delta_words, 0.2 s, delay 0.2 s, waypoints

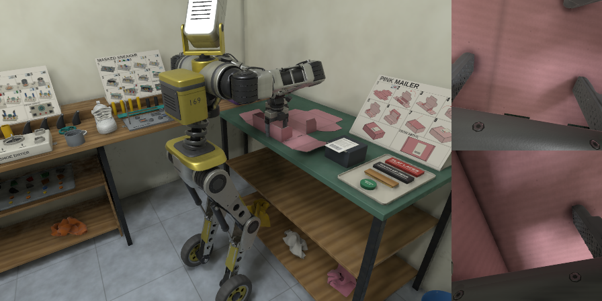R 222 628 1309, 1 100 2, 87 -2 49, 95. L 247 626 1419, 9 99 -15, -87 0 -49, 110. Base. Camera 642, -3 48 87, 100 6 0

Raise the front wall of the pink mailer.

R right 2 down 10 tipnear 1 tipleft 1 open 1 L right 4 up 9 away 11 cw 1 open 1 B500500500
